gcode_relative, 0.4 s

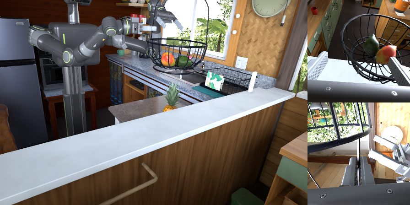R 701 200 1476, 25 97 0, -97 25 1, 7. L 682 338 1487, 88 -3 -48, 0 -100 6, 110. Camera 1554 -412 1527, -74 56 -39, 58 81 6

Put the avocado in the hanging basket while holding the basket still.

T1 G91 G1 X-1.4 Y-0.7 Z0.8 A-0.2 B-0.1 C0.2 S59.5
T2 G91 G1 X-63.3 Y28.5 Z-1.7 A3.3 B-5.1 C-3.4 S110.0
